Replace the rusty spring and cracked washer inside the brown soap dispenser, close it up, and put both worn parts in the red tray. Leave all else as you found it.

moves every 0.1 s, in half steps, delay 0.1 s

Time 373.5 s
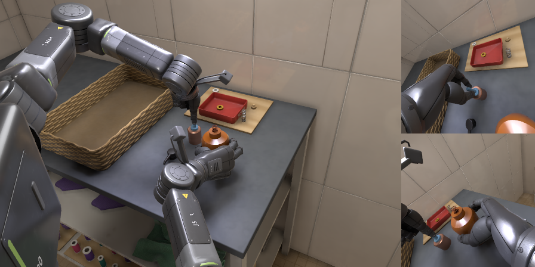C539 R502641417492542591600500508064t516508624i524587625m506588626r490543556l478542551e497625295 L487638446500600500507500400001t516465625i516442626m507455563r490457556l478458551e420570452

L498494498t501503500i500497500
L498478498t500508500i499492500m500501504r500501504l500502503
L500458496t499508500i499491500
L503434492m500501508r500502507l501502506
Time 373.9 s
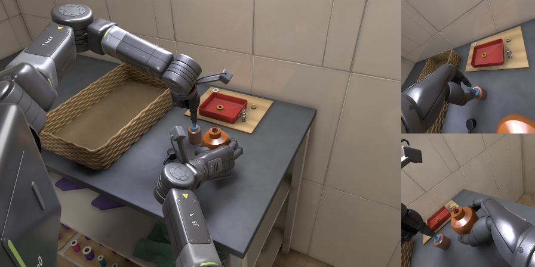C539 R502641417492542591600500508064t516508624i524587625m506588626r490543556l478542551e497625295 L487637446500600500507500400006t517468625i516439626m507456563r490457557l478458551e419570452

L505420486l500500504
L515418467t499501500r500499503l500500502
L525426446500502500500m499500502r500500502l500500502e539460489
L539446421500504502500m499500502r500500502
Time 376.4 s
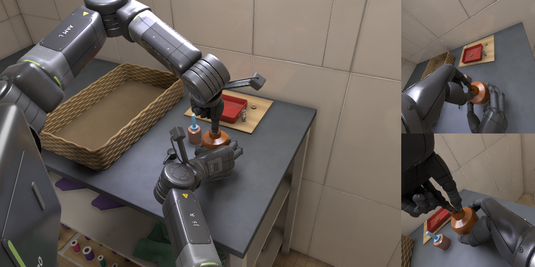C539 R502641417492542591600500508064t516508624i524587625m506588626r490543556l478542551e497625295 L502625418500600500503500400002t515467625i516441626m506457574r490460566l479461559e447557442

L500496498t501492498i502509498m500500497r500500497
L500478498i501508498m500500497r500500497l501500497
L500458496m500500497r500500497
L500438498500502500500i501508497m500500497r500500497l501500497
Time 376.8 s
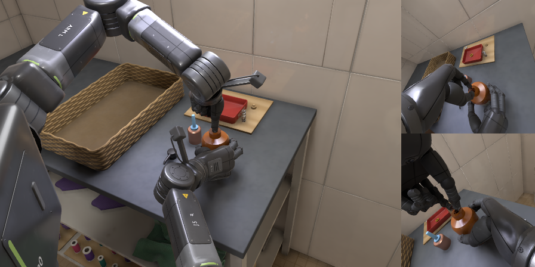C539 R502641417492542591600500508064t516508624i524587625m506588626r490543556l478542551e497625295 L502623418500600500503500400002t515466624i516443626m506457570r490460562l479461556e446557442

L500430504m500500497r500500497e480470500
L502440520500506500500t501491497m500500497l500500498
L507462539500510500500
L514490568500518500500m500500497r499499498l500499499
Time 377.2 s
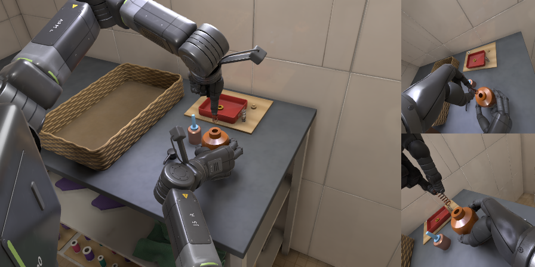C539 R502641417492542591600500508064t515508624i524587625m506588626r490543556l478542551e497625295 L503611421500600500500500400002t515466624i516443625m506456566r491460559l479461553e443552442

L520508590500522500500
L521520602500526500500
L523522604500528498500m500499498r500499499l500499499e444530523
L523524606502528498500e448528519
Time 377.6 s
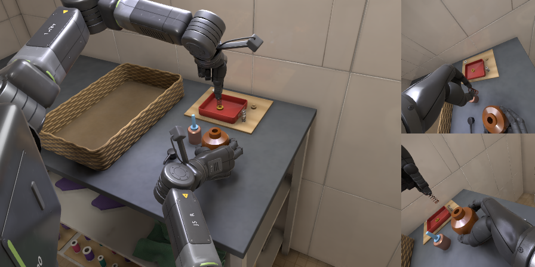C539 R502641417492542591600500508064t515508624i524587625m506588626r490543556l478542551e497625295 L506613439499600499484499401002t515466624i516443625m506456564r490460557l479460552e433557447

L524522609502528498500e459526514
L522526608502528500500t502492498r500498499l500499499
L523532604502528498500
L522548594500524498500
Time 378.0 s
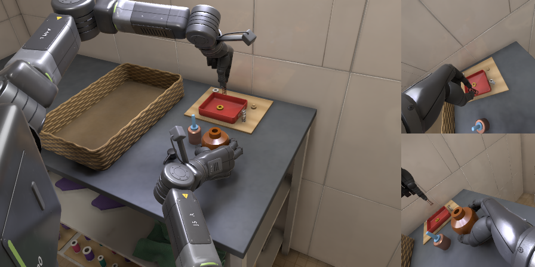C539 R502641417492542591600500508064t515508624i524587625m506588626r490543556l478542551e497625295 L511618462499600500465499406002t515466624i516443625m506455563r490458556l478459551e425562450

L517566580500520498500
L511582553502514498500
L507588531502508498500
L505576510
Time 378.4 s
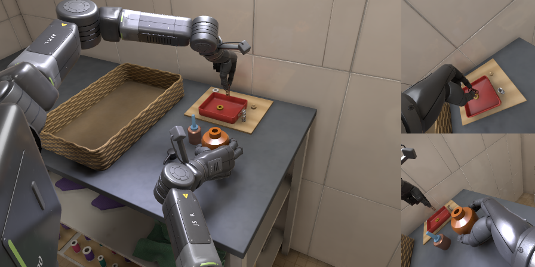C539 R502641417492542591600500508064t515508624i524587625m506588626r490543556l478542551e497625295 L514632477499600500453500412002t515466624i516443625m506455563r490457556l478458551e424567451

L500560502
L500540498
L498526496
L500512496500502500500
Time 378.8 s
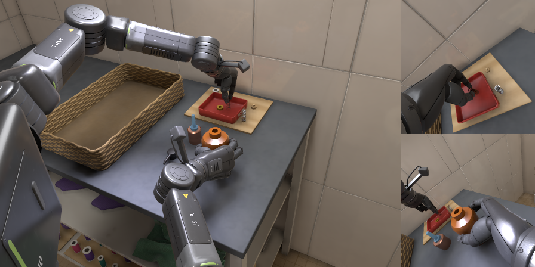C539 R502641417492542591600500508064t515508624i524587625m506588626r490543556l478542551e497625295 L514644478500600500453500412002t515466624i516443625m506455563r490457556l478458551e427571451

hold
hold
hold
L498496498500494500500t500496499i500504499
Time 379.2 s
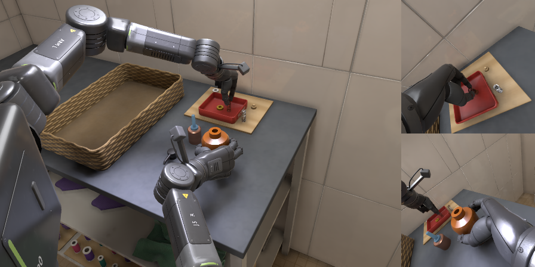C539 R502641417492542591600500508064t515508624i524587625m506588626r490543556l478542551e497625295 L514645478500600500452500412002t515466624i516443625m506455563r490457556l478458551e427572451

L498496498500490500500t500499500i500501500
Lt500501500i500499500
Lt500502500i500499500
Lt500502500i500498500
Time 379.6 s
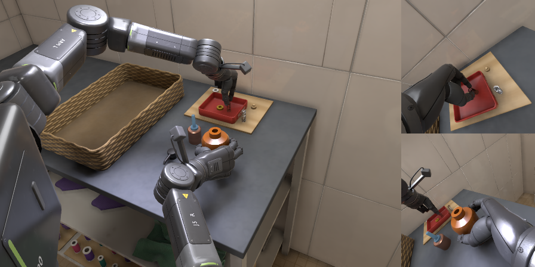C539 R502641417492542591600500508064t515508624i524587625m506588626r490543556l478542551e497625295 L514645477500600500456500410005t515468624i516441626m506455562r490457556l478458551e428572450

L498496498t501503500i500497500
L500480498t500507500i499491500m500501504r500500503l500500502
L500462496t500505500r500501504l500501503
L507452489m500501508r500502507l501502506
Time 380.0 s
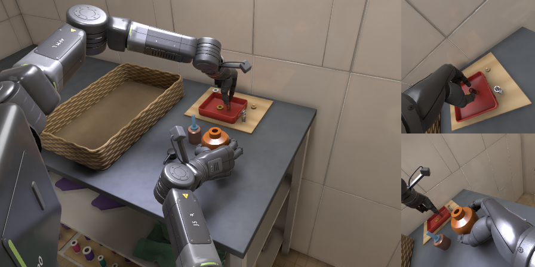C539 R502641417492542591600500508064t515508624i524587625m506588626r490543556l478542551e497625295 L514643477500600500456500410012t515473624i516436626m506456565r490458557l478459552e428572450

L514454475
L532468453500504500500r499500504l500500503
L544486438500506500500m500499503r500500502l500500502
L544508440500506500500m500500502r500500502l500500502
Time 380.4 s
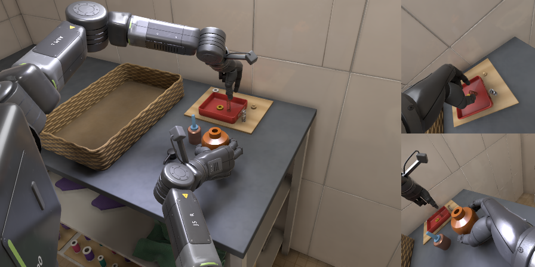C539 R502641417492542591600500508064t515508624i524587625m506588626r490543556l478542551e497625295 L519636471500600500454500411015t515474624i515432626m507457571r490459564l478460557e429569450

L532522453m500500502
L516528473500502500500m500500502e527502492
L505524488r500500501
Ll500501501
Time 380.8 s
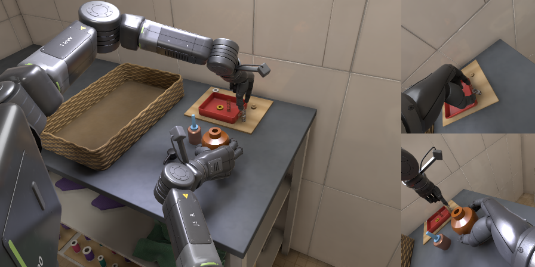C539 R502641417492542591600500508064t515508624i524587625m506588626r490543556l478542551e497625295 L525641463500600500452500412015t515475624i515432626m507457574r490459565l479460559e437569448

L498504498
hold
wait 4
L498494498
hold
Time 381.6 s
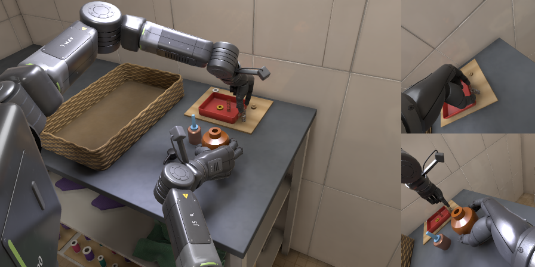C539 R502641417492542591600500508064t515508624i524587625m506588626r490543556l478542551e497625295 L525642463500600500452500412015t515475624i515432626m507457574r490459566l478461560e437570448

hold
hold
L498510500t500497500i500504500
L498522500t500495500i500506500
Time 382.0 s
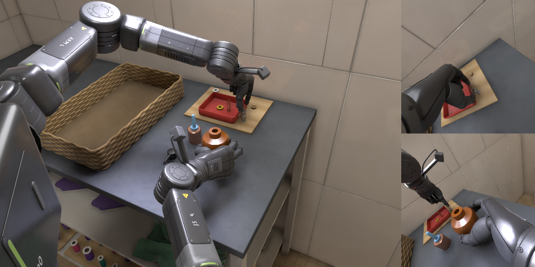C539 R502641417492542591600500508064t515508624i524587625m506588626r490543556l478542551e497625295 L525642463500600500452500412015t515474624i515432626m507457574r490459566l478461560e437570448

L498524500i500506500
L500516500t500496500i501507500
Lt500496500i501506500
Lt500496500i501507500
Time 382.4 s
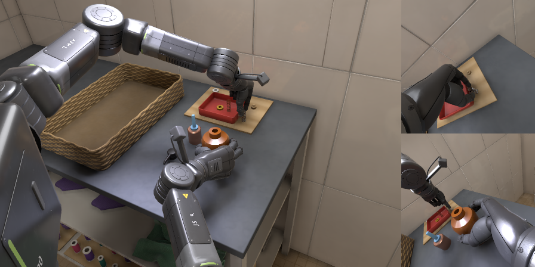C539 R502641417492542591600500508064t515508624i524587625m506588626r490543556l478542551e497625295 L525646464500600500452500412006t515469624i516439626m507456574r490459566l478461560e438571448

Lt500496500i501506500
Lt500499500i500503499
L498498498t500494498i501507497m500500499r500500499l501499499
L498496498t501491497i502509496m500500497r500500497l501500497
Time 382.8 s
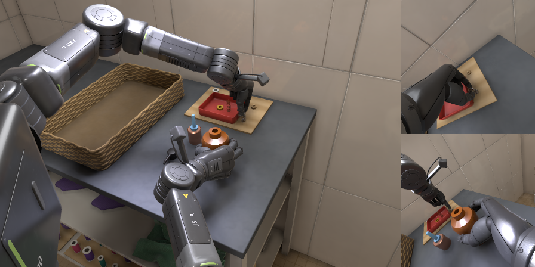C539 R502641417492542591600500508064t515508624i524587625m506588626r490543556l478542551e497625295 L525646464500600500452500412003t515468625i516443626m507456574r490459566l478461560e438571448

L498484498l501499497
L498466498t501490497i501509497m500500497r500500497
L498442496m500500497r500500497l501500497
L498426496m500500497l500500498e488476503
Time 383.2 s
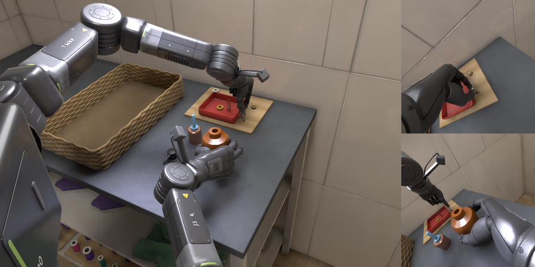C539 R502641417492542591600500508064t515508624i524587625m506588626r490543556l478542551e497625295 L525642464500600500452500412002t515467624i516443626m507456571r490459563l479460557e437571448

Rt502548486m501474494 L497408490502498500500m500500497r500500497l500500498e484470501
L492398481500494500500m500500497r500500497l500500498e488466499
L483400466500490500500e486466499
L474410452500484500500m500500497r500499497l500499498
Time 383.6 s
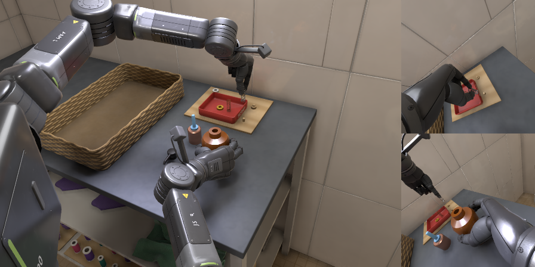C539 R502641417492542591600500508064t516508624i525587625m508588625r490543556l478542551e497625295 L523621460500600500456500410002t515466624i516443626m507456567r490460559l479460553e434563448

L466432433500478500500
L459456418500474502500
L454476408500472502500m500499498r499499499l500499499
L450488403500470502500
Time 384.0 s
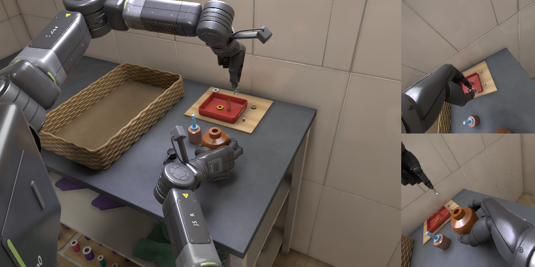C539 R502641417492542591600500508064t516508624i525587625m508588625r490543556l478542551e497625295 L517612447500600500469500405002t515466624i516443626m507456565r490459557l479459552e433560448

L451492401500468500500e525478486
L452494403500468500500
L456496412500470502500
L461502424498476502500e532480481
